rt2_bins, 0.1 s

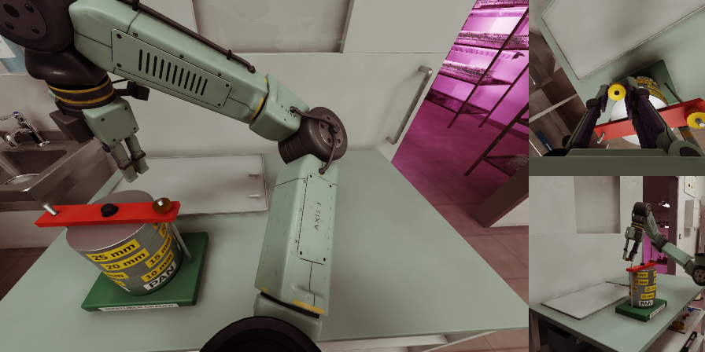R 552 250 266, 22 19 -96, -45 -85 -27, 26. Base. Head -3 40. Camera 241 -4 488, 76 -4 -64, -5 -100 0

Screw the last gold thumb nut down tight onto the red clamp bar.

0 116 135 132 119 129 160 255 128 128 128 128 128
